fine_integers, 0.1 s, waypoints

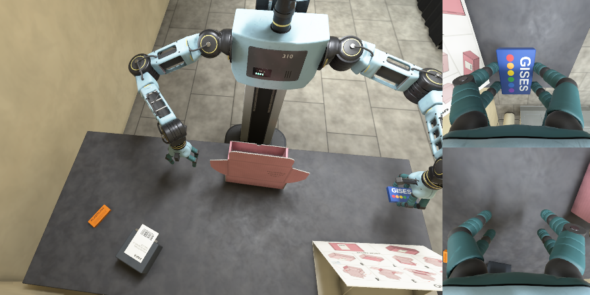R 405 -312 874, 0 0 -100, 1 100 0, 76, tips 18 -46 131, 19 46 131, -19 46 131, -19 -46 131. L 469 495 943, 0 0 -100, -100 -2 0, 50, tips 19 33 131, 19 -34 131, -19 -33 131, -19 33 131. Base. Camera 822 -72 1807, -46 -9 -88, -14 99 -3
40476,-31201,87364,158,31415,-28,7599,1848,-4609,13077,1857,4610,13102,-1857,4590,13102,-1857,-4571,13095,46890,49457,94289,22471,-21952,12,5028,1856,3270,13108,1857,-3378,13125,-1857,-3341,13115,-1857,3315,13130,0,0,0

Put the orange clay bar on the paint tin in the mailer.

40528,-31264,87314,20,31439,81,7663,1849,-4664,13065,1857,4597,13101,-1857,4614,13093,-1857,-4560,13080,46936,49431,94297,22491,-21967,-57,3545,1856,2533,13024,1857,-2179,12953,-1857,-2138,12939,-1857,2178,12952,5317,-10533,-4
